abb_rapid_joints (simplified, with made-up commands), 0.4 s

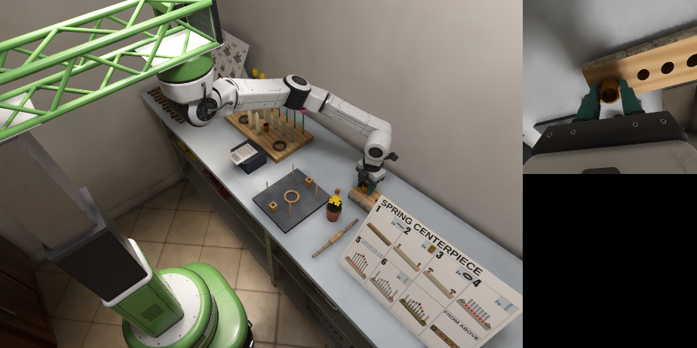R joints -5 69 102 62 -76 -70 124, 791 -294 78, 0 0 -100, -11 -99 0, 37. Torso joints 603. Base. Camera 77 -677 1057, 35 55 -76, 79 -61 -8
MoveAbsJ [-4.7,69.0,102.1,62.5,-76.2,-70.0,123.9], v10, fine, tool0;
g_MoveTo 37.1;
Set_torso [602.5];
Set_base [0.0,0.0,0.0];

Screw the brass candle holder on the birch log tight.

MoveAbsJ [-4.6,69.2,102.6,62.4,-76.7,-69.7,111.3], v10, fine, tool0;
